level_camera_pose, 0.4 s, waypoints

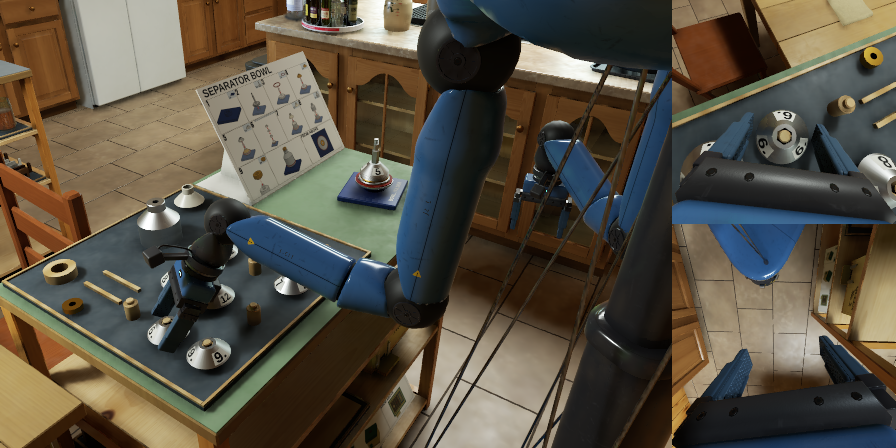R 486 701 1134, 0 100 -2, -93 1 37, 94. L -280 666 734, -51 83 -20, -37 0 93, 82. Base. Camera 1579, 1 53 85, 100 -2 0
R621675534500600498407501537094 L430666433449583480463500593082 B500500500

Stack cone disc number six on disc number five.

L430666433449583480463500593063
